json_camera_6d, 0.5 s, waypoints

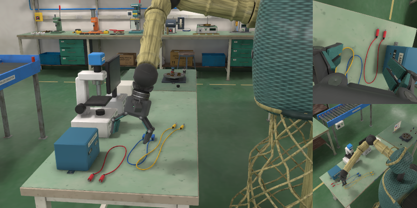R -96 121 1179, -25 96 15, -94 -28 21, 112. Base. Camera 598, -1 -95 -31
{"arm": {"position": [-0.096, 0.121, 1.179], "rotation": [-0.242, 0.085, -0.966, -0.936, -0.281, 0.210], "gripper": 0.112}, "base": [0.000, 0.000, 0.000]}

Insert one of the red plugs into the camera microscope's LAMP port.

{"arm": {"position": [-0.111, 0.129, 1.151], "rotation": [-0.152, 0.065, -0.986, -0.928, -0.354, 0.120], "gripper": 0.112}, "base": [0.000, 0.000, 0.000]}
